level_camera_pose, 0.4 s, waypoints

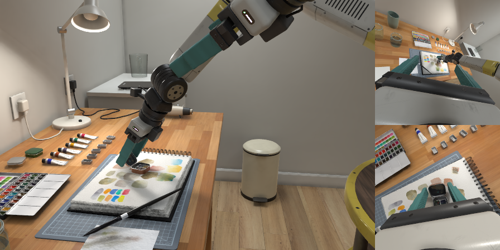R -169 385 909, -47 85 23, 42 -1 91, 60. L 20 45 529, -58 50 64, 50 -40 77, 110. Camera 445, 0 30 95, 100 0 0
R458596477453585523542499591060 L505511382442550564550460577110

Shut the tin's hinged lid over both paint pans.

R458596477469594515542500591060
